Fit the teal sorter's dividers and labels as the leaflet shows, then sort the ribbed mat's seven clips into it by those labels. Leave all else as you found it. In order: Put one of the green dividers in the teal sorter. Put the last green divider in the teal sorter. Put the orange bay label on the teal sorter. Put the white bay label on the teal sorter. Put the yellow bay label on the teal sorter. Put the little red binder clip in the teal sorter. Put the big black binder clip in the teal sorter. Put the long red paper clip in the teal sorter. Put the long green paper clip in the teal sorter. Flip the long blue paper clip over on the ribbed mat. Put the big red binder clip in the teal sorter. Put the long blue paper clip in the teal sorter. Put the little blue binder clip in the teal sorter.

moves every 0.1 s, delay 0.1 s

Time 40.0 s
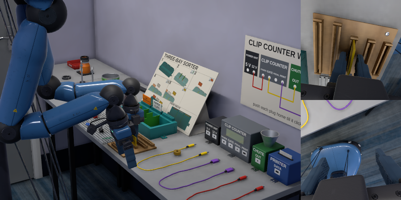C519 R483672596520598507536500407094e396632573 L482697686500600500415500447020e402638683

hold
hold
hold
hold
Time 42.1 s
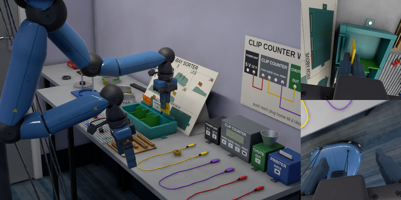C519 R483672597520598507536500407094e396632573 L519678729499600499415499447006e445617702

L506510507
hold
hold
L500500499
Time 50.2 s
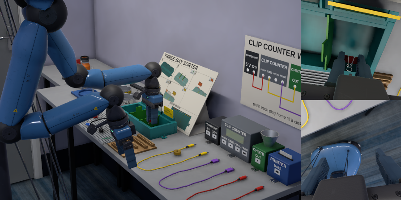C519 R483672596520598507536500407094e396632573 L503695719499600500553500415025e428629694

L499515500500500499508
hold
hold
hold
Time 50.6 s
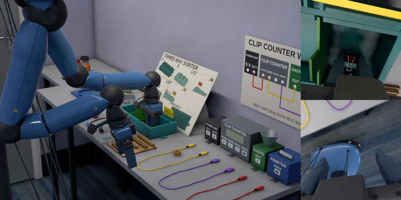C519 R483672596519598507536500407094e396632573 L503701719500600500553500415035e427629694

hold
hold
hold
L500487500
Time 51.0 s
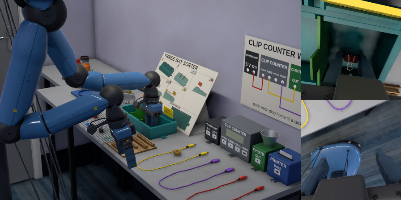C519 R483672596520598507536500407094e396632573 L503700719500600500553500415033e427630694

L500473500
L500464500
L498461500
L490469500500502501500
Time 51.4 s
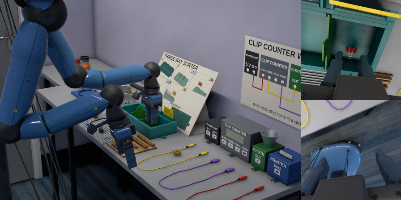C519 R483672596520598507536500407094e396632573 L502686719501600500553500415033e426630694

L479482500500505501523
L462495501500508500500
L447504502500510500500
L439509502500510501500
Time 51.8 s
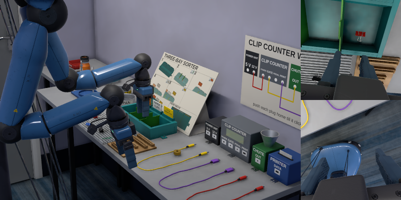C519 R483672596519598507536500407094e396632573 L487682720501600500543500410053e412635691

L437510502500510501500
L438511502500511500500
L440511501500511500500
L447510501500509501500
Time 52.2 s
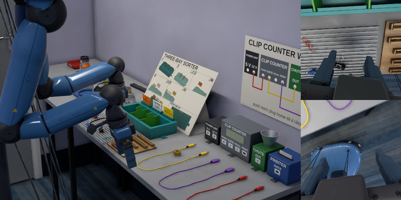C519 R483672596520598507536500407094e396632573 L459687721501600500528499404056e390638682

L458508501500507501500
L477504501
hold
L500501500
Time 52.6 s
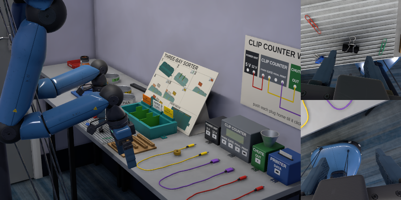C519 R482672596520598507536500407094e396632573 L447689721501600500522499402056e382638676

hold
L500500500
hold
L500507500
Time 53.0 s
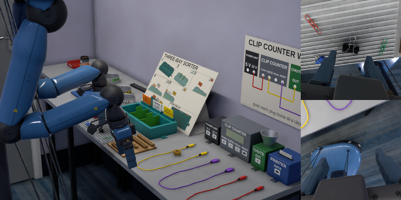C519 R483672596520598507536500407094e396632573 L448689721500600500522500402056e382638676

L500520500500499500500
L500527499500498500500
L500525499
L499516500
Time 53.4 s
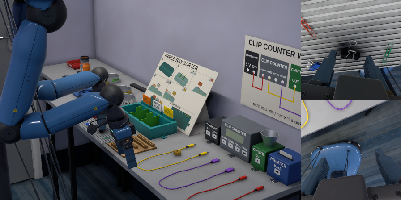C519 R483672596520598507536500407094e396632573 L448699721500600500524500403056e381638676

L499506500
hold
hold
L501500500500500500482
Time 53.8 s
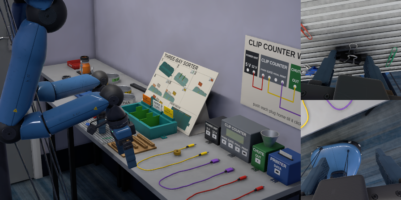C519 R483672596520598507536500407094e396632573 L447701721500600500524500403056e381638676

hold
hold
hold
L499499500
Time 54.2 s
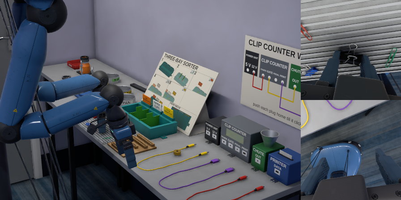C519 R483672596520598507536500407094e396632573 L448701721500600500524500403040e381638676

hold
hold
hold
L500487500
L500475500
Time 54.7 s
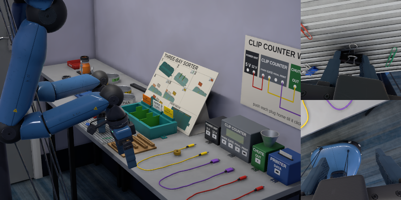C519 R483672596520598507536500407094e396632573 L447700721500600500524500403040e381638676

L500472500
L500475500
L500485500
hold
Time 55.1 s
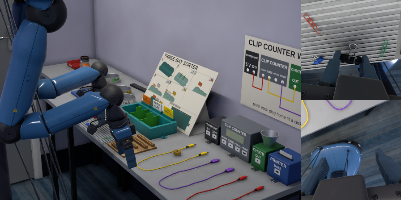C519 R483672596520598507536500407094e396632573 L447688721500600500524500403040e382638676

hold
hold
L513496515500496500500
L527492530500493500500
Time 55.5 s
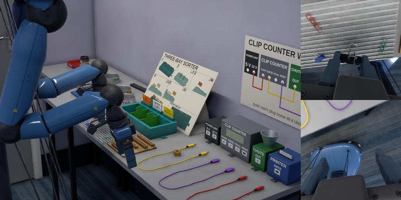C519 R482672596520598507536500407094e396632573 L449688723500600500526500403040e384638678

L536490540500492500500
L540489545500491500500
L541488547500490500500
L541489546501490500500
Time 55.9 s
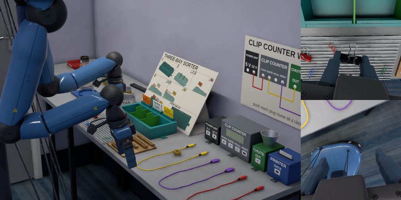C519 R483672597519598507536500407094e396632573 L467683743500600499539499408040e405637694

L540492546501490500500
L538495543501490500500
L529503533501493500500
L518514520500496499500
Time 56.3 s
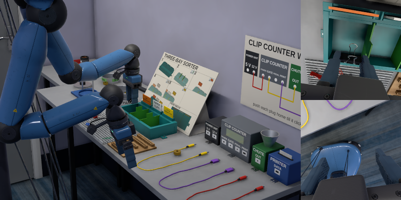C519 R483672596520598507536500407094e396632573 L483682761499600500551500414040e422628709

L509529509
L502540502
L499537499
L499527499501500500507
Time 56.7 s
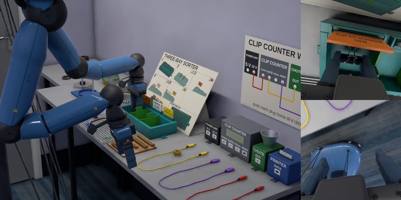C519 R483672596520598507536500407094e396632573 L485696763500600499553499415040e425626712

L500514499
hold
hold
hold
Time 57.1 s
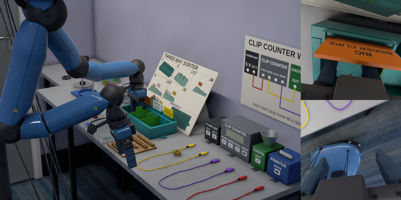C519 R483672596519598507536500407094e396632573 L485700763500600500553500415047e426626712

hold
hold
hold
L500488500
L500475500
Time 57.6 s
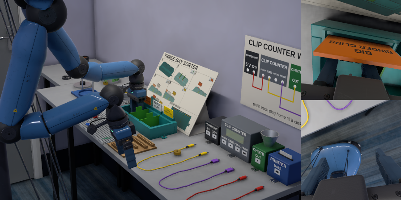C519 R483672596520598507536500407094e396632573 L485699763500600500553500415047e425626712

L500465500
L498462499
L492469496498500502500
L484481492496500505500
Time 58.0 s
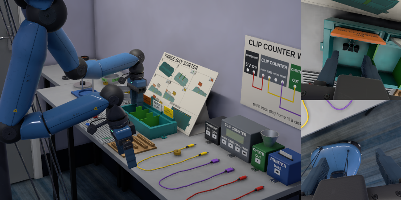C519 R483672596520598507536500407094e396632573 L484684763500600500553500415047e424627711

L470493485495500508500
L457503479494500510500
L452513476493500511500
L453519476493500512500
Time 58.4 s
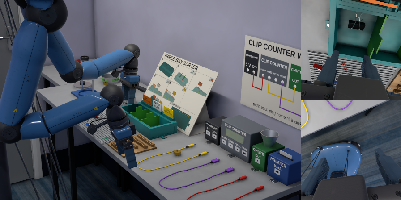C519 R483672597519598507536500407094e396632573 L470682756488599492553500415047e416631706

L461521481494500510500
L472520487495500508500
L485513493
L496504498
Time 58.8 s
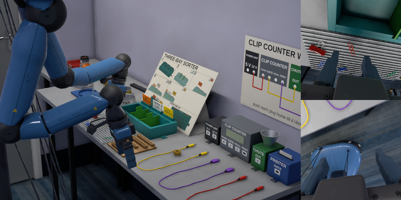C519 R483672596520598507536500407094e396632573 L454691748474595484553500415047e411634702

hold
hold
L494507492498500503479
L489515486497499506500
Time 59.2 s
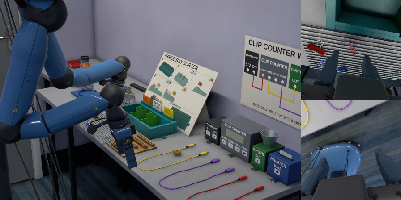C519 R483672596520598507536500407094e396632573 L454692747474595483553500415047e411634702

L490519489497499506500
L494518495497500505500
L498512498498500503500
L500506500
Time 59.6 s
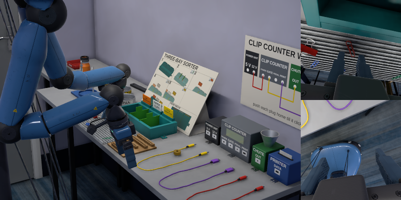C519 R483672596520598507536500407094e396632573 L450700743466591478554500416026e412633702

hold
hold
hold
L500500500500500500484
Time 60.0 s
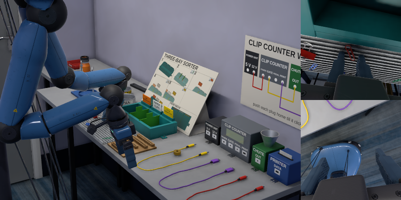C519 R483672596520598507536500407094e396632573 L450701743465591478554500416026e412633703

hold
hold
hold
hold
